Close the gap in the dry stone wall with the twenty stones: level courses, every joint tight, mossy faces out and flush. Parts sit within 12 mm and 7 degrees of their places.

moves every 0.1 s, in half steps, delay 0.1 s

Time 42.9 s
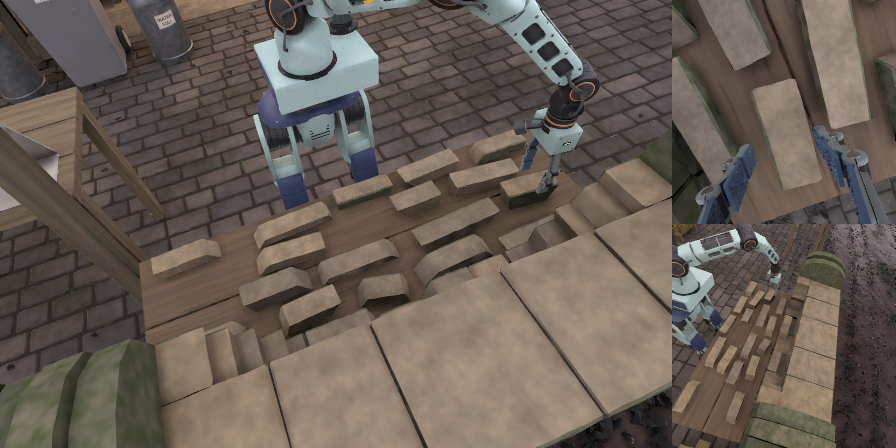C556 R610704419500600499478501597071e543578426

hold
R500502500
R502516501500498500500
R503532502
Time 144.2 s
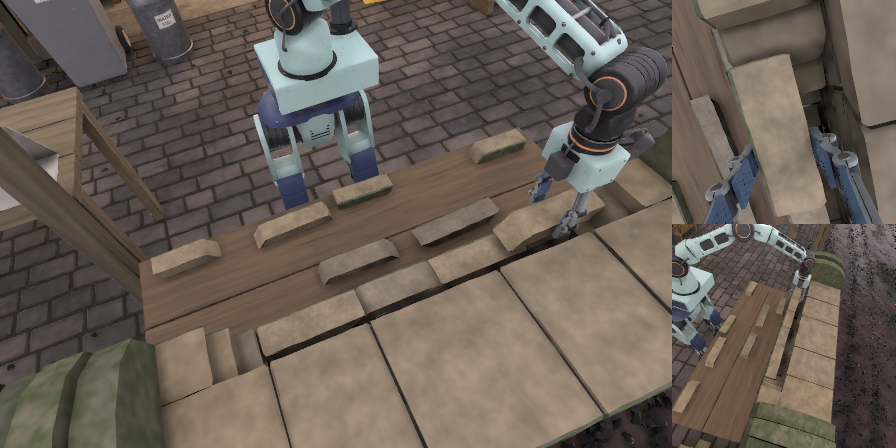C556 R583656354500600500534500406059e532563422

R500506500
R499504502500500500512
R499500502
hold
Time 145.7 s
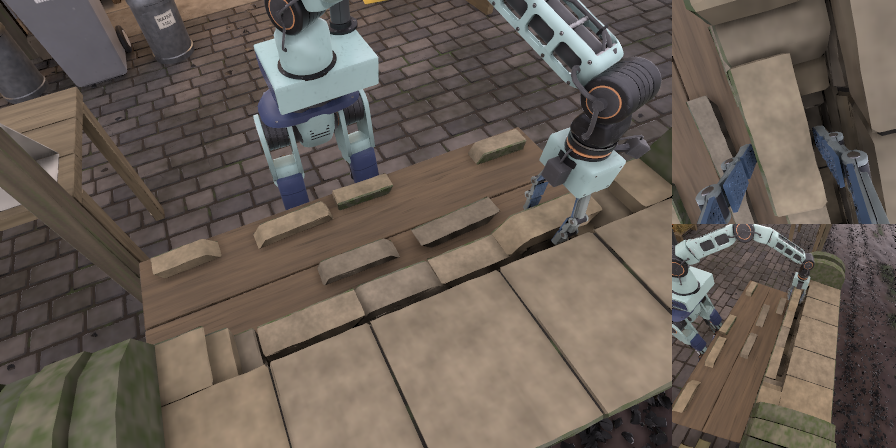C556 R583659354500600500534500406071e533565421

R503434515
R508436532
R514458562
R517486591500500500506
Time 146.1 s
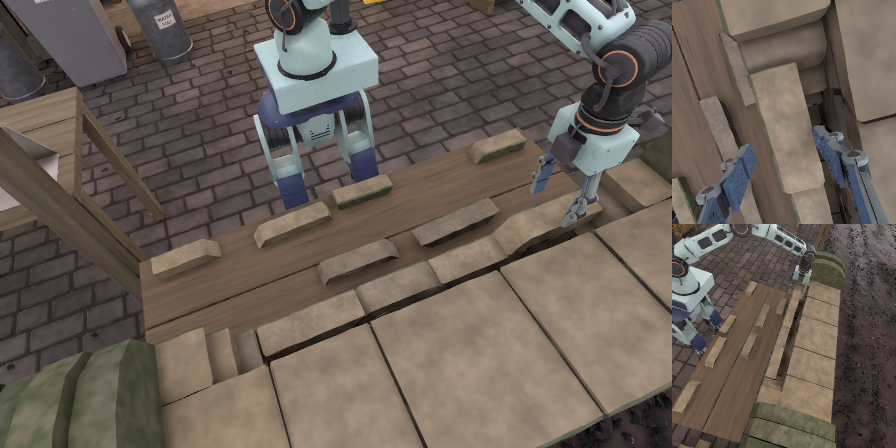C556 R584647357500600500534500406071e531558425

R523506605
R522516604
R522530601
R518538596
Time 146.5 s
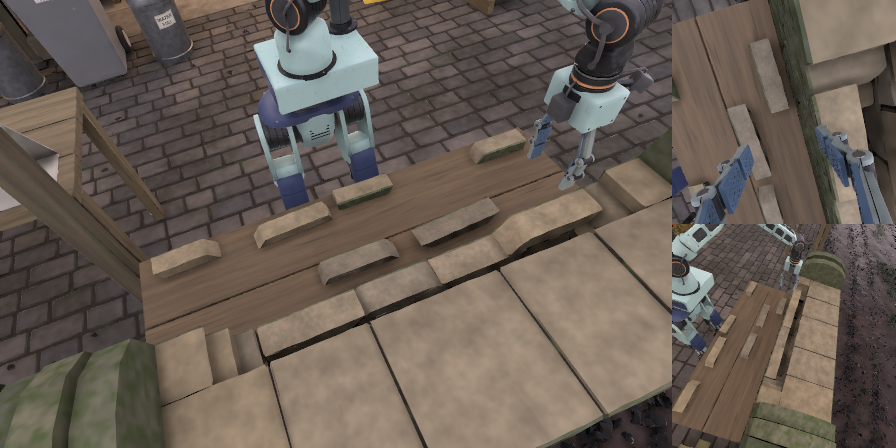C556 R588647378500600500534500406077e531548439

R518550593
R517558588
R516564586502502501500
R514564585
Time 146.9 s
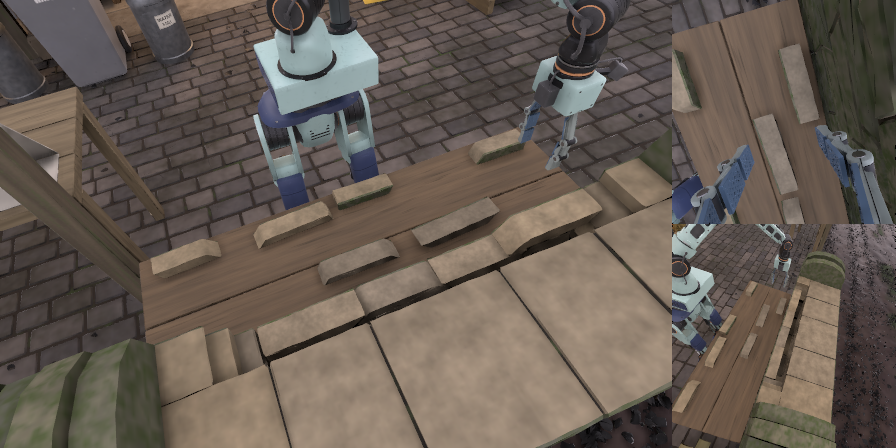C556 R592657399500600500534500406077e533545449

R514566585
R514564585
R514564585
R514564585501502498500
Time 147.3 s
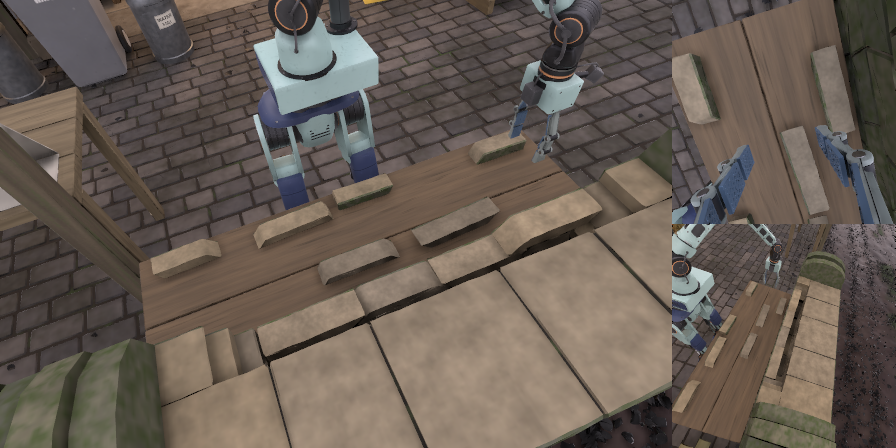C556 R595671417500600500533500406077e538548457

R515564584
R515566584
R514564582
R514564585
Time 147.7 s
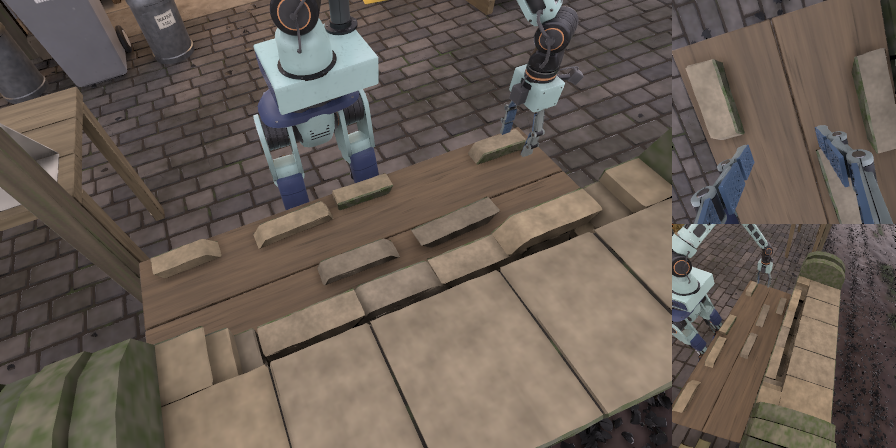C556 R598685435500600500532500405077e543553465

R514564585
R515564584500502500500
R515562581
R513560577
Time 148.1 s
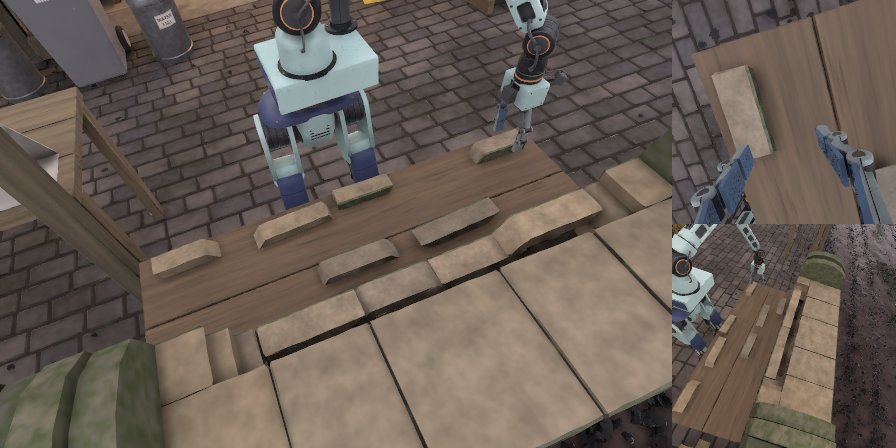C556 R601700453500600500532500405077e549562474

R510548562
R505534545
R504516524
hold
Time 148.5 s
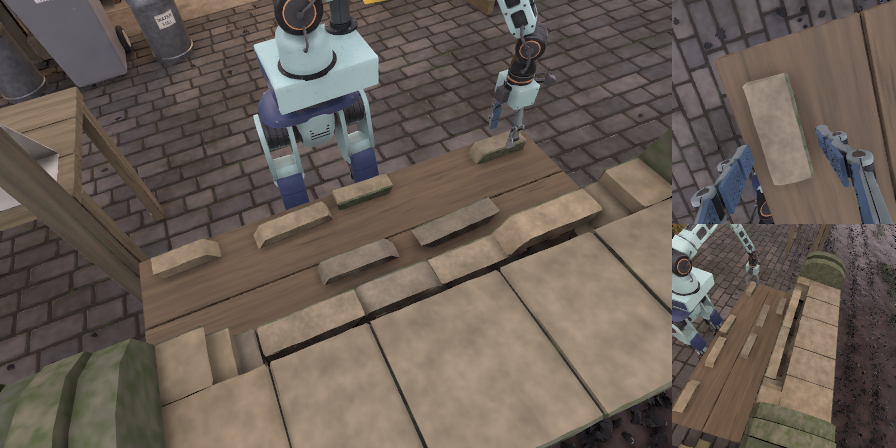C556 R603710467500600499531500405077e552570483

hold
hold
hold
R500516500
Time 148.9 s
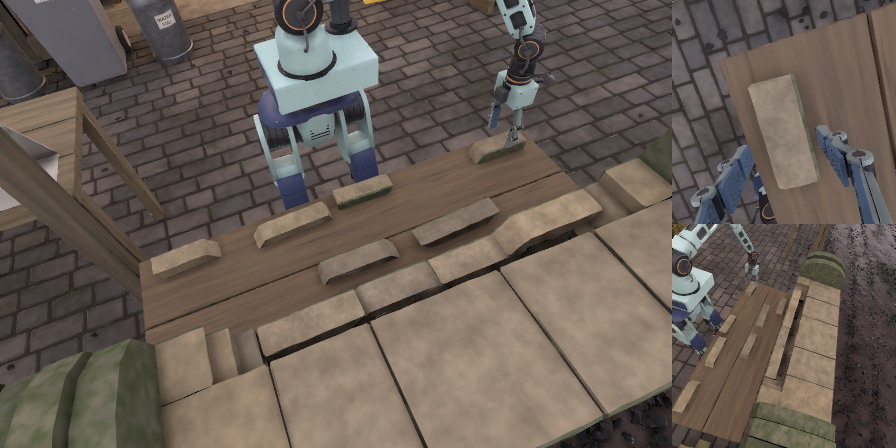C556 R603711468500600500531500405077e552571483

R500532500
R500540500
R501540498501502498500
R500534500
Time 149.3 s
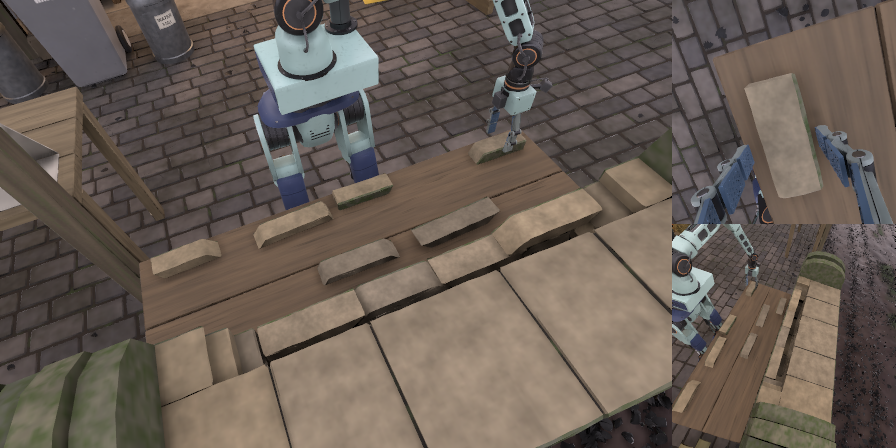C556 R603716468500600500532500405077e554575483

R498528499500500500500
R500516500
hold
hold
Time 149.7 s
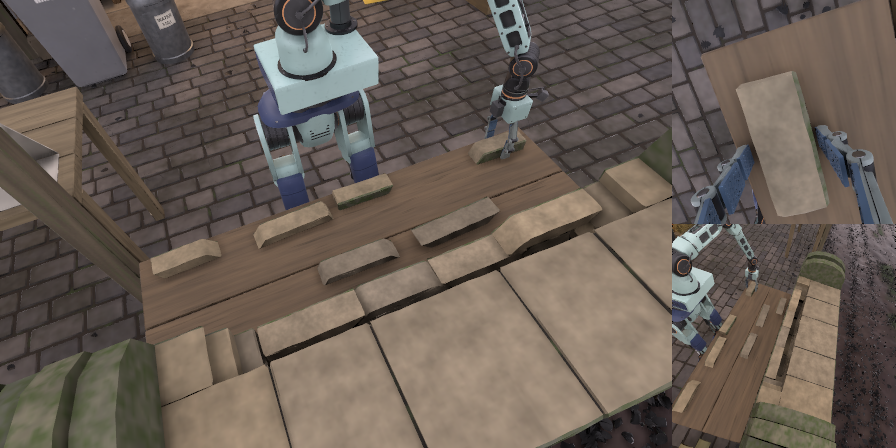C556 R603722468500600500531500405077e556580482

R500500500500500500467
R500500500
hold
hold
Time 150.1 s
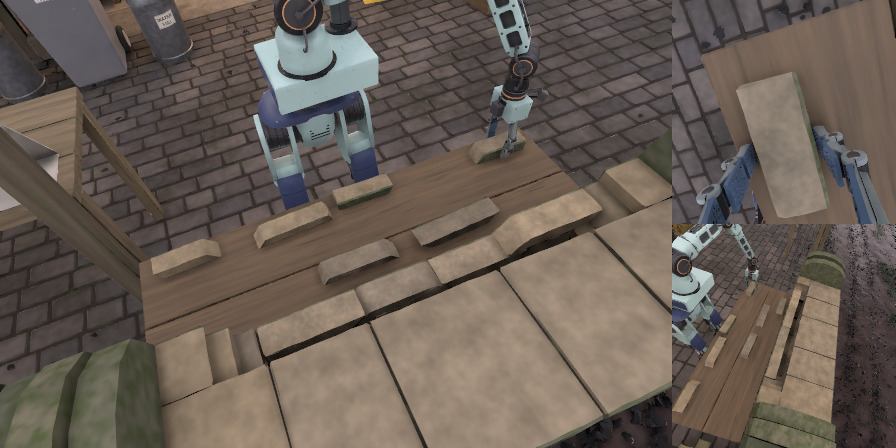C556 R603722467500600500531500405066e556580482

hold
hold
hold
hold
R499474504
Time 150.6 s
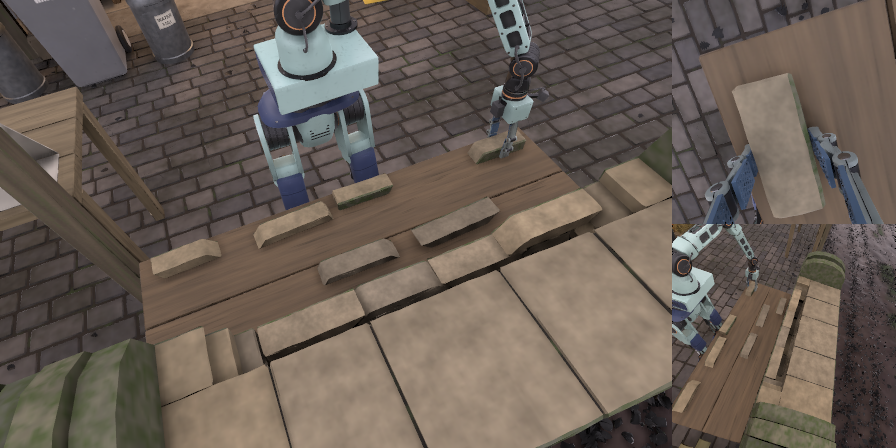C556 R603722467500600500531500405059e556580482

R498446503
R502416497
R493400492500496500500
R476408473500482500500
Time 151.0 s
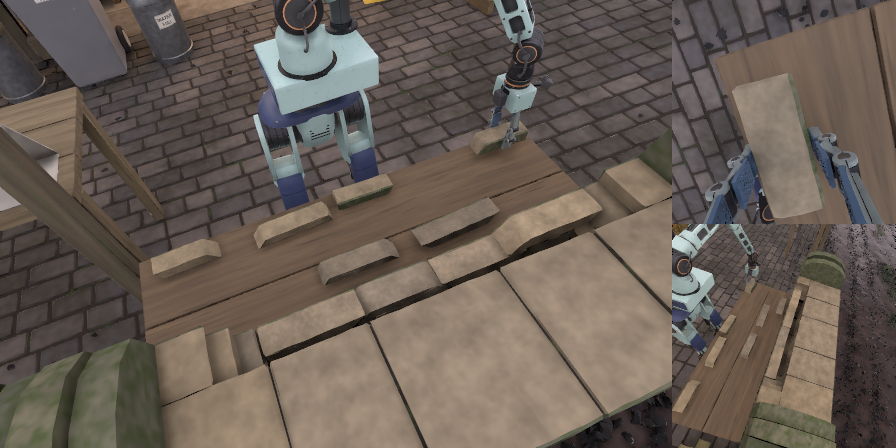C556 R602711467500600500531500405059e553572482

R455426451500470500500
R437448432500460500500
R430458424500454500500
R424462422500452500500
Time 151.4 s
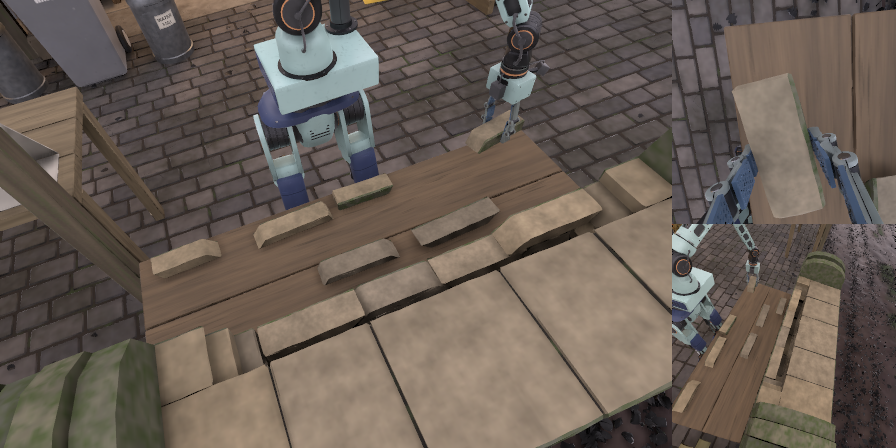C556 R592697456501600500554500416059e545556475

R425464420499454502500
R425464420499454502500
R427464424499454502500e450462427
R425464420499452502500e445462428
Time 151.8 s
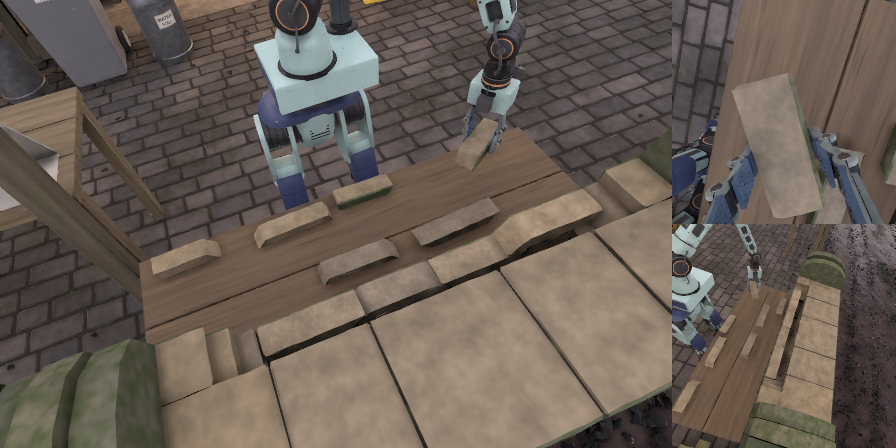C556 R576690439500600500580500440059e537546460

R427464422500452500500e443468437
R424464422500452500500e439470441
R426464423499454502500e435472446
R424464422499454502500e431474448
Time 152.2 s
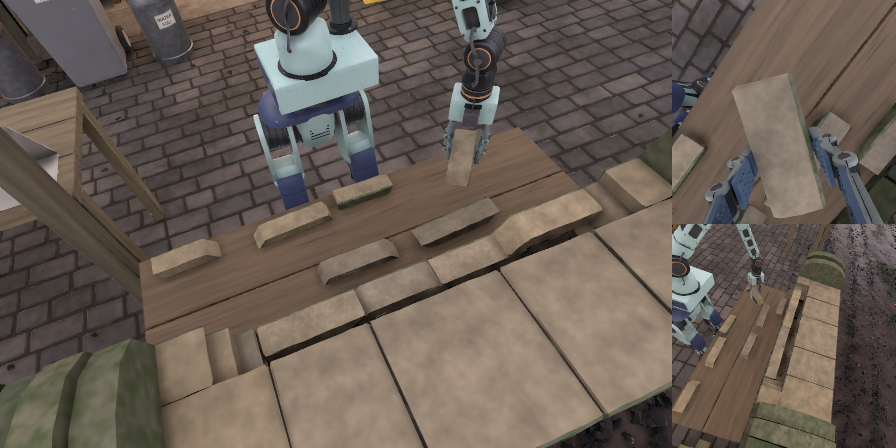C556 R559684422500600500596500473059e524538445

R427464424500454500500e434478455
R424464422498452499500e431480461
R423464421497452500500e431484465
R424466425499454502500
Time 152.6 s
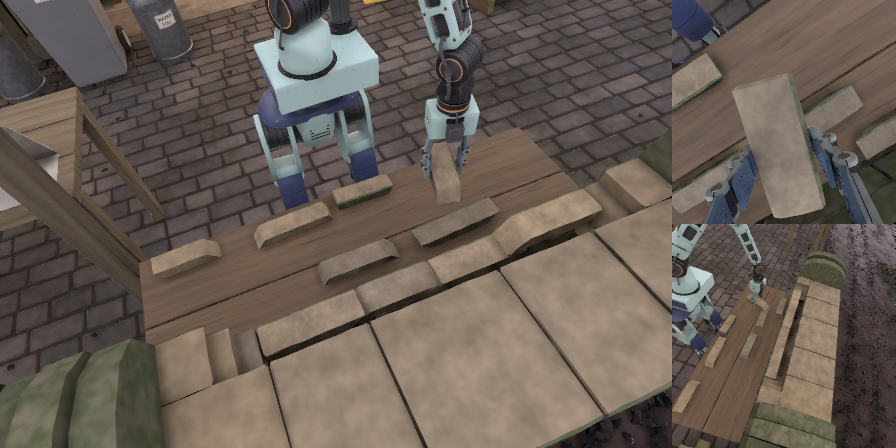C556 R543677405501600500600499509059e509532434

R426464423499454502500
R426464423499454502500
R426464423499452502500
R427464422498452499500
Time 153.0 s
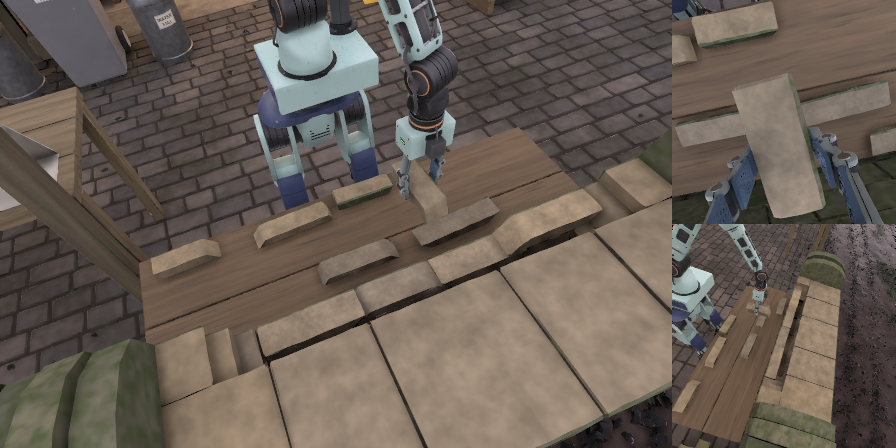C556 R527670389500600501590500543059e494530428

R424464422498452499500
R423464423497454500500
R424466425499454502500
R424464422499452502500
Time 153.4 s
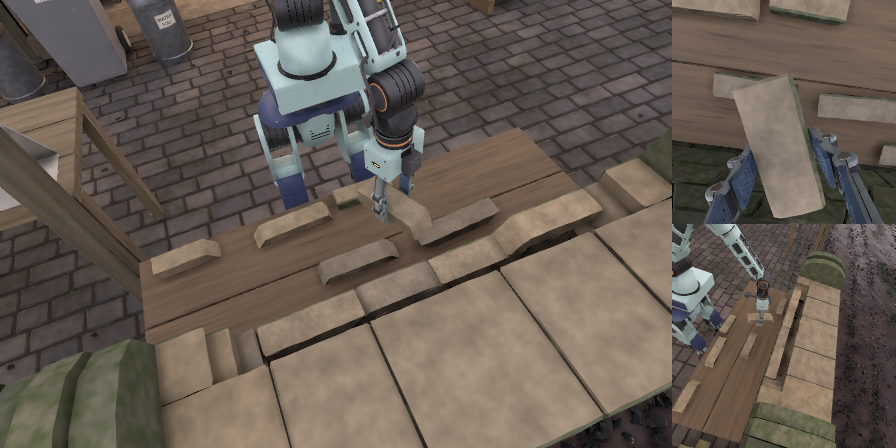C556 R511664372500600501570499572059e481529423

R424464422499452502500
R424464425497452500500
R424464425497452500500
R427464424497454500500
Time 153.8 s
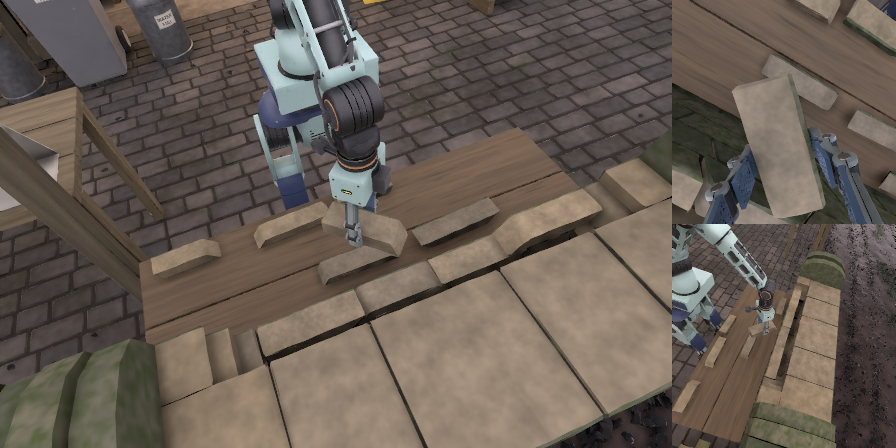C556 R495657355500600501539499592059e470532418

R426464423499452502500
R424464425499452502500
R423464423497454500500
R426464423497454500500
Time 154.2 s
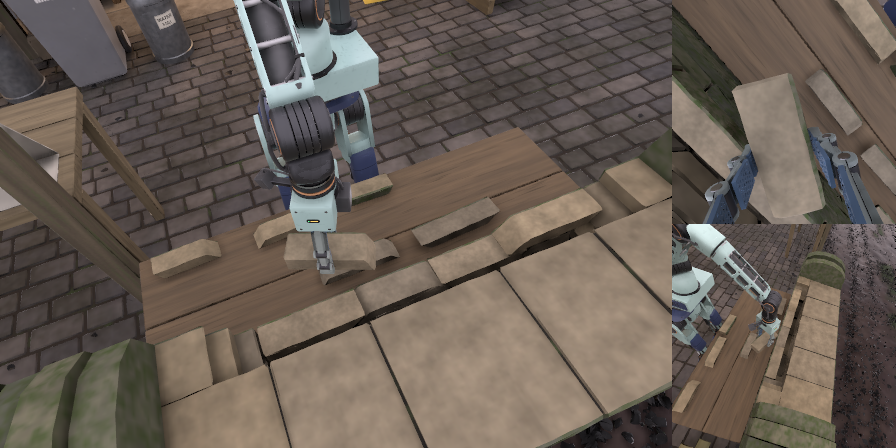C556 R479650338500600501504499600059e460537413

R431466422497456500500
R445472418497462500500
R462476416497468500500
R484484426497480500500
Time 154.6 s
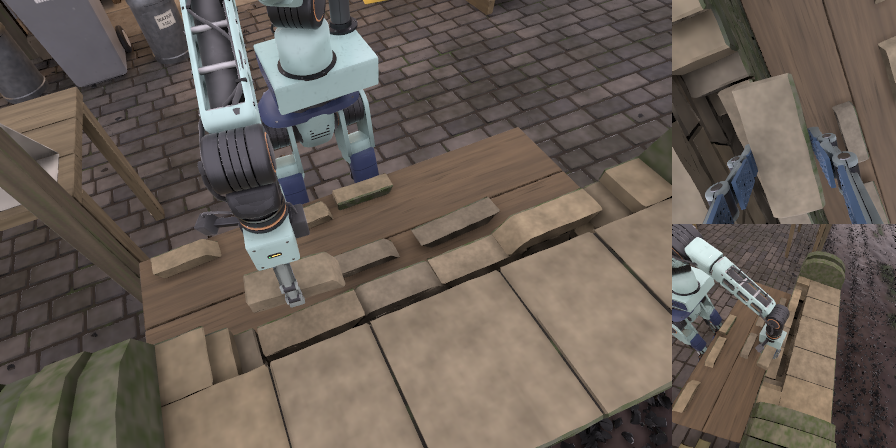C556 R466645321500600501473499596059e452547404

R501490444497490500500
R505494471
R503492490
hold
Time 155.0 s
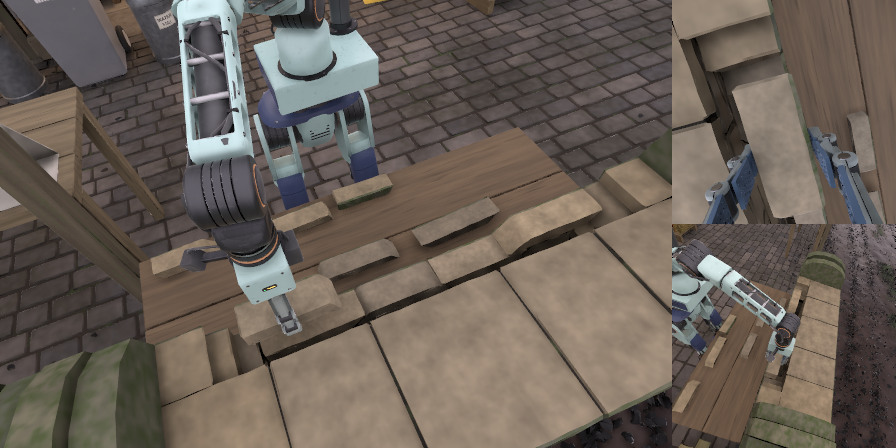C556 R465645310500600501465500594059e454557396

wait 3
R502492501
hold
R502492501
R500492503
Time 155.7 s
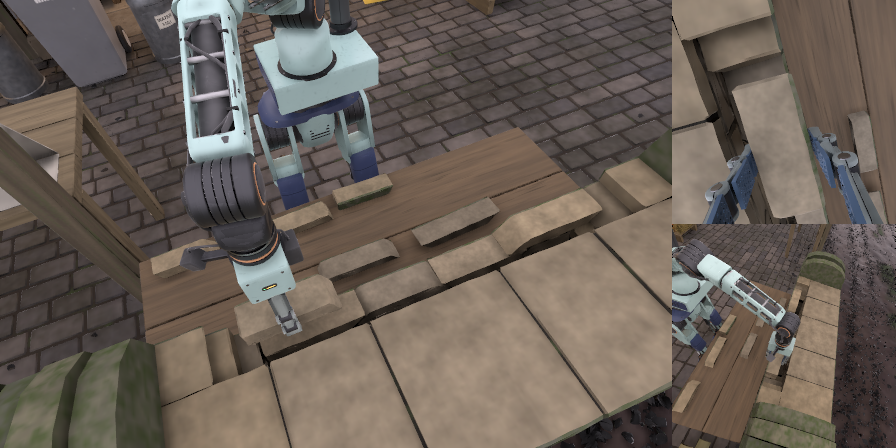C556 R465644310500600500466500594059e454557396

hold
hold
R496508499
R490524497
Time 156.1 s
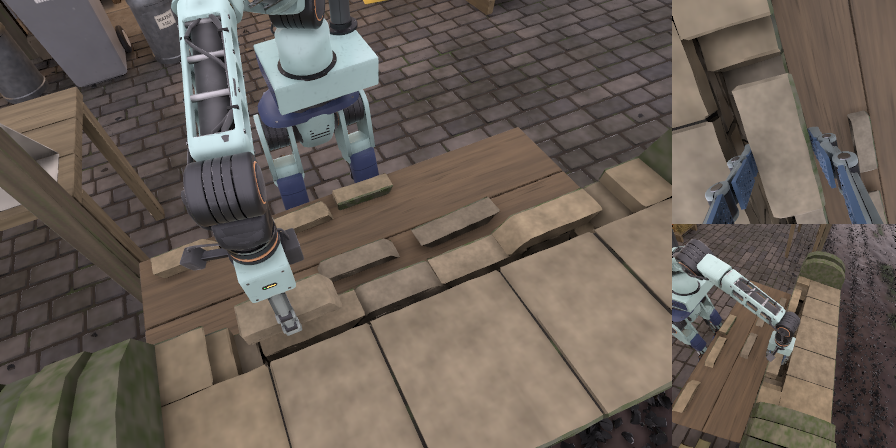C556 R465644310500600500466500594059e454557396

R482536496
R481538495
R484534498
R488524496
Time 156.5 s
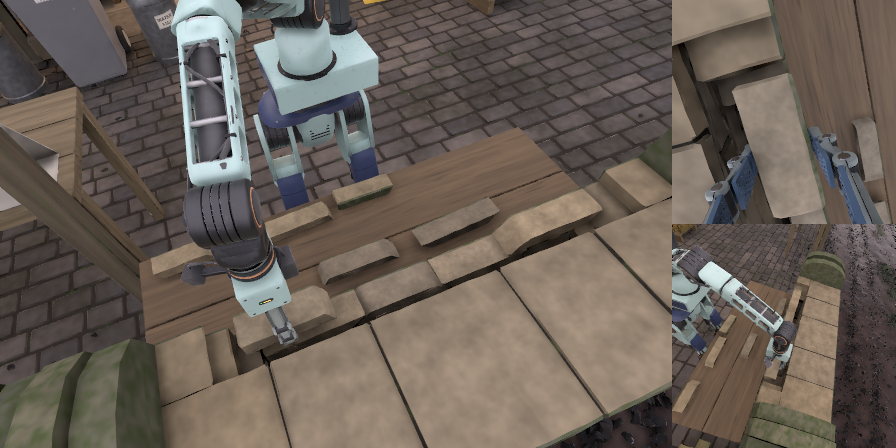C556 R462653309500600500466500594059e452561394

R491518498
R491516498
R494508498
R497506500500500500512
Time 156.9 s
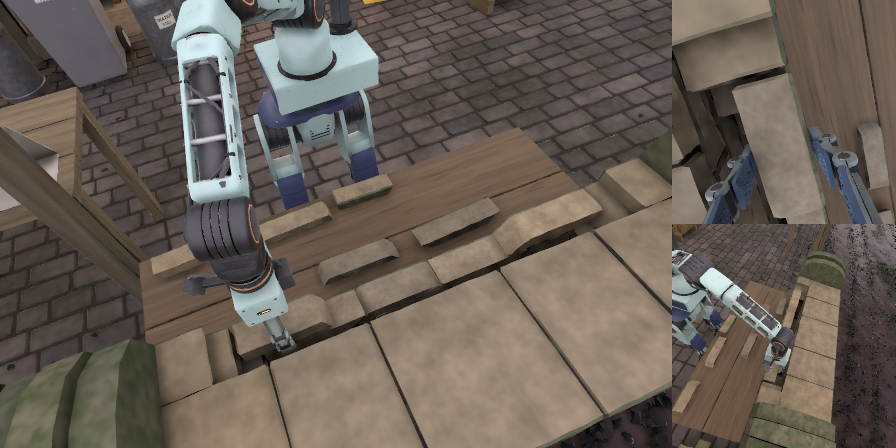C556 R460659308500600500466500594059e451564393

hold
hold
hold
hold
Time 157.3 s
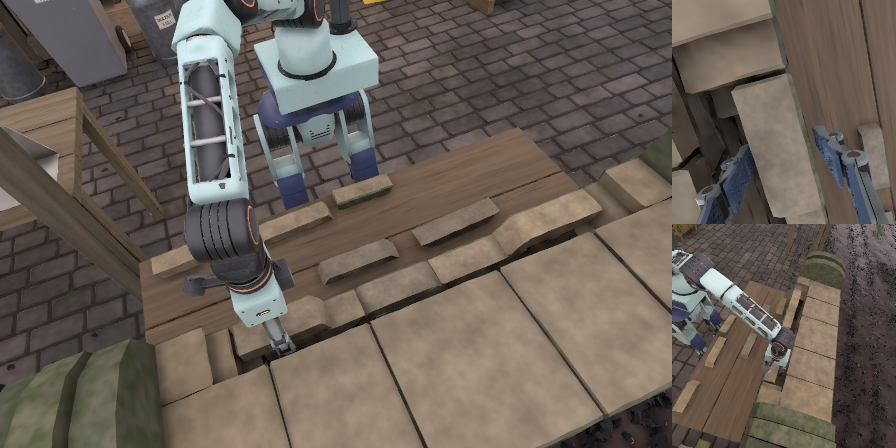C556 R460659309500600500466500594071e451564393

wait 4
R500502500
hold
hold
hold
R500476500
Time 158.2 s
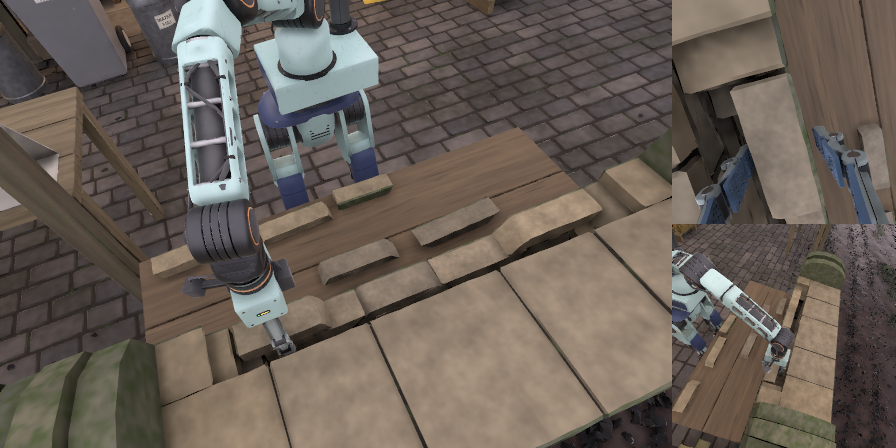C556 R460659309500600500466500594071e451565393

R497450500
R488434508
R474436520e482464526
R450458540e465456538
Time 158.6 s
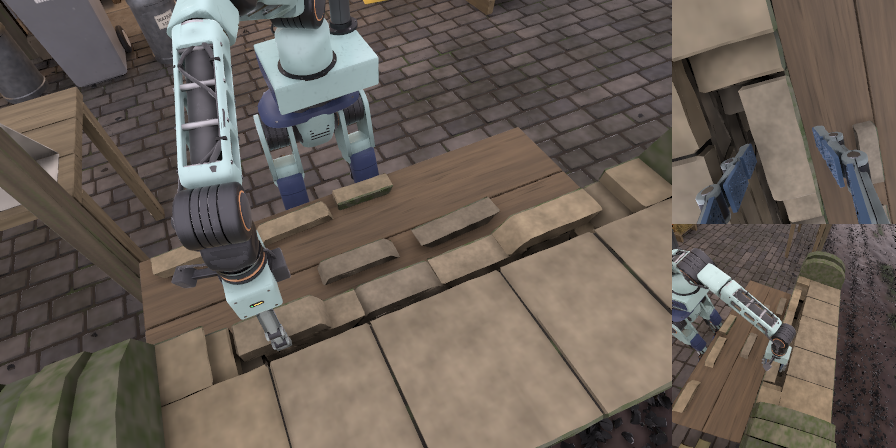C556 R459650309500600500466500594071e451561395

R427484557500500500506e454450548
R418506565e452454551
R418516568e454462548
R422528566502500501500e458472543
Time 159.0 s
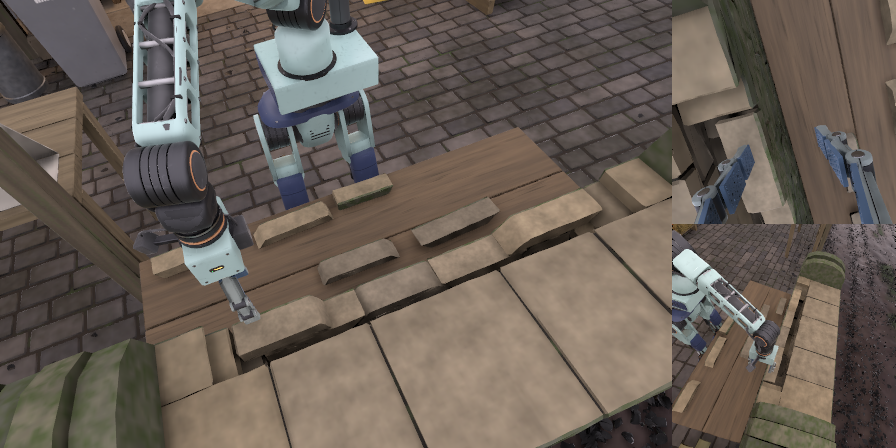C556 R445646320500600499466501594077e442551404

R426538564
R431550561
R434558560
R440562557500498500500
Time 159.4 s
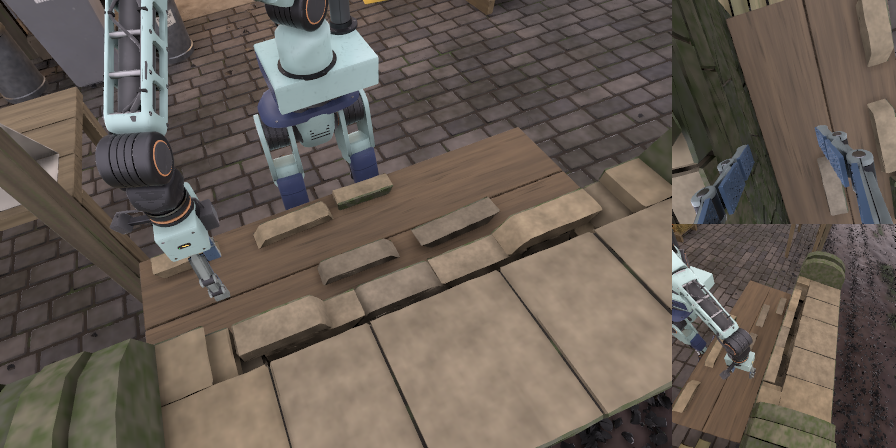C556 R429654334500600500466500594077e433546413

R438566558
R438566558
R441564558502498501500
R440566560
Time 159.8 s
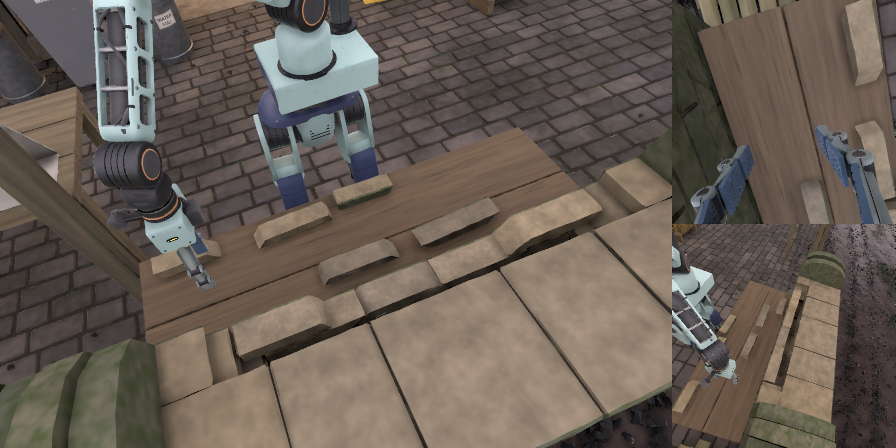C556 R415668346500600500465501594077e425547418

R440564557
R440564557
R441564558
R440566560
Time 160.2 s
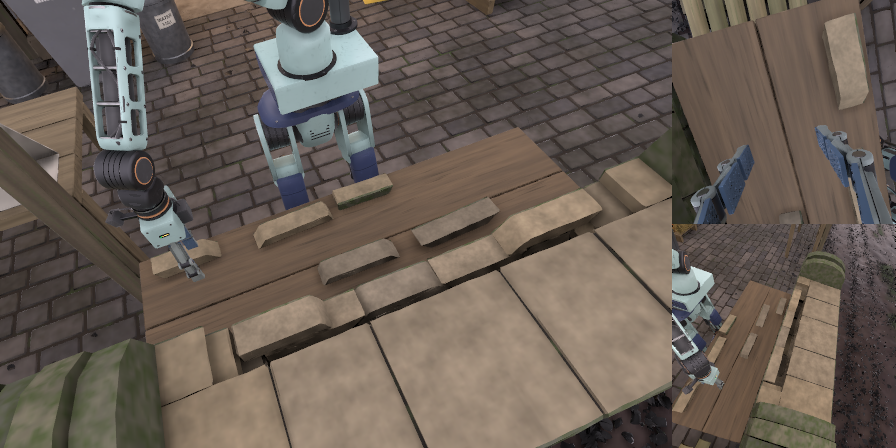C556 R402682359500600500464500593077e417551421

R438566558
R438564558500498500500
R441562555
R442562556
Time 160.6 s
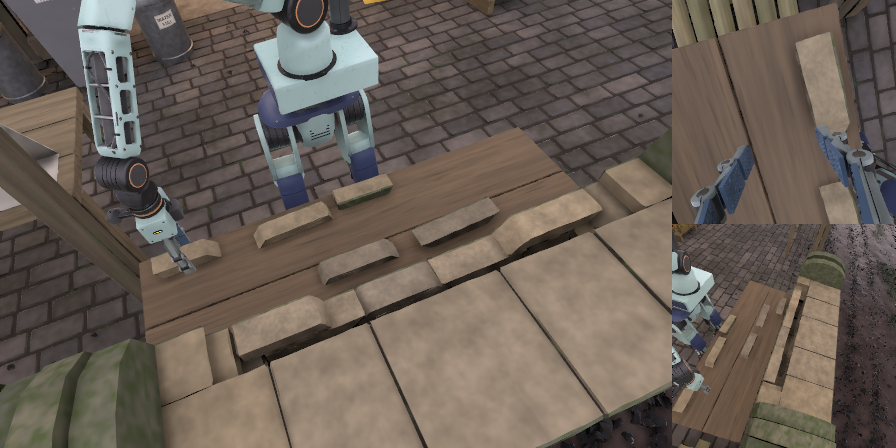C556 R389697372501600500463500593077e407559424

R445560553
R456546542
R468534531
R482518516500500503500
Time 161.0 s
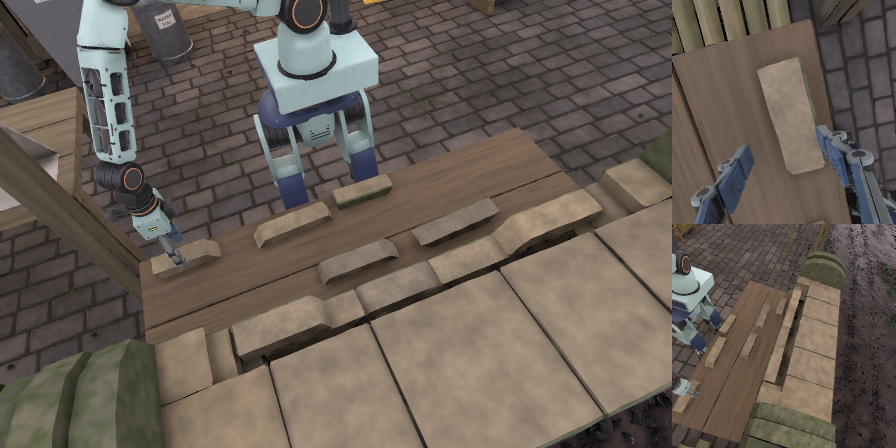C556 R378709383501600500463500593077e399567429

hold
hold
hold
hold
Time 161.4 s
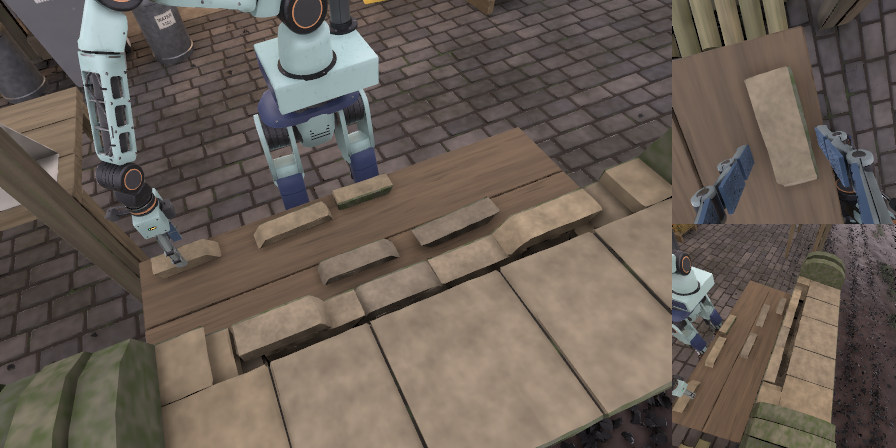C556 R375711385500600500463500593077e398569429

hold
hold
R500498497
hold
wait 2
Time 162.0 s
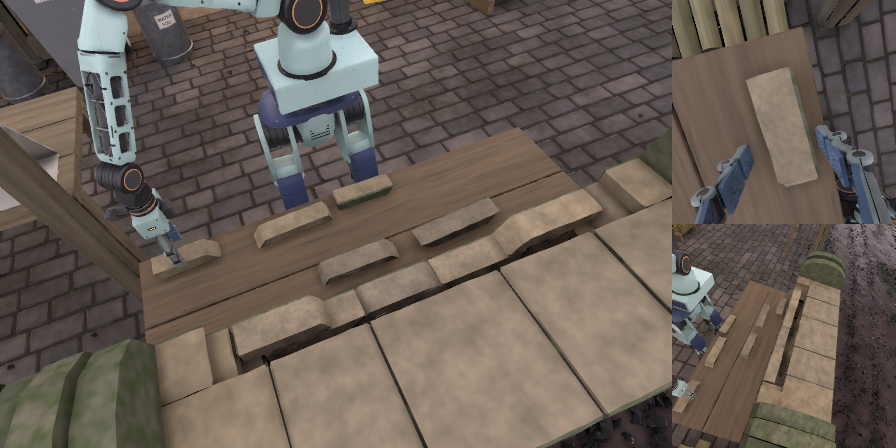C556 R375711385500600500463500593077e398569429

R502516501500498500500
R503532502
R503542502
R502540501
